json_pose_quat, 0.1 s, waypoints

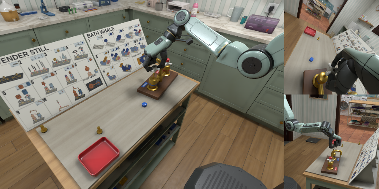R 667 38 143, 2 3 -100, 47 88 4, 8, tips 21 35 129, 26 71 132, 8 53 78, -13 50 70. Base. Camera 264 590 561, 49 -58 -65, -74 -67 4
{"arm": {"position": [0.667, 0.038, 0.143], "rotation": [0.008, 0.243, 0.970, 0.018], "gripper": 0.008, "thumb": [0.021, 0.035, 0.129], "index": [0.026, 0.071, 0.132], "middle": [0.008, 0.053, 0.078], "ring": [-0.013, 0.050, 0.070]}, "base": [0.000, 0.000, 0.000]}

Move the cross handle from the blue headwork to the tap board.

{"arm": {"position": [0.667, 0.038, 0.141], "rotation": [0.005, 0.242, 0.970, 0.019], "gripper": 0.000, "thumb": [0.024, 0.053, 0.120], "index": [0.028, 0.052, 0.120], "middle": [0.008, 0.054, 0.076], "ring": [-0.013, 0.050, 0.068]}}
